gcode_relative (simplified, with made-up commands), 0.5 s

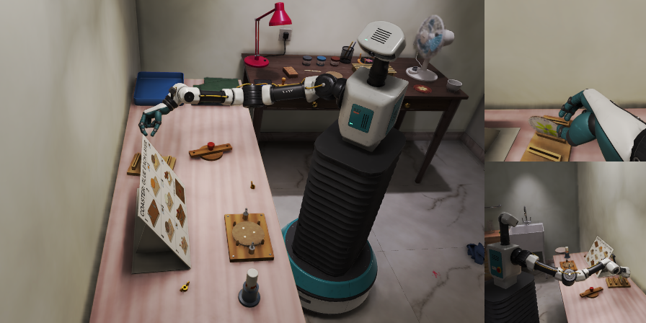R 549 -717 133, 61 36 -70, 52 -85 2, 14, tips 15 33 124, 23 61 125, 6 61 125, -10 40 66, -22 39 59. Base. Camera 1494 354 1079, -67 -43 -61, -58 81 8

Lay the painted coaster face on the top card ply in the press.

G91 G1 X15.3 Y8.8 Z-17.3 A0.0 B0.0 C0.0 S12.4
M100 (thumb) -0.1 2.2 -0.1
M100 (index) -0.1 -1.6 -0.8
M100 (middle) 0.0 -2.6 -0.5
